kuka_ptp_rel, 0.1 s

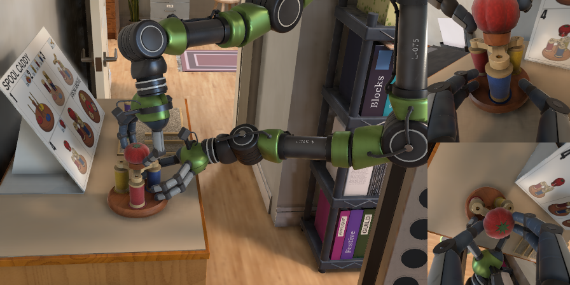R joints -47 54 38 22 -91 82, 544 278 1114, 29 -13 -95, 77 -56 32, 46, tips 0 -32 145, 12 31 147, -12 30 146. L joints -13 -18 97 -57 -14 158, 524 255 1019, 70 64 -32, 64 -76 -11, 68, tips 0 44 146, 12 -42 146, -12 -42 147. Torso joints 827. Base. Camera 267 1151 1629, 12 -87 -47, -99 -16 5

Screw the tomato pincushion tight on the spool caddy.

R: PTP_REL {A1 0.05, A2 0.25, A3 -0.46, A4 -1.69, A5 4.68, A6 11.85}
R: GRIP(30.9)
L: GRIP(75.0)
